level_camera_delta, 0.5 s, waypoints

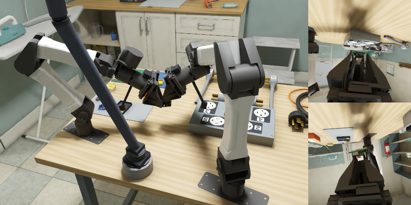R 3 565 874, -85 51 12, -12 3 -99, 19. L -18 579 875, 84 55 -2, 8 -9 99, 41. Camera 697, -4 55 83, 100 7 0

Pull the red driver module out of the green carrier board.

R499499501505499501496 L499500503493501500490
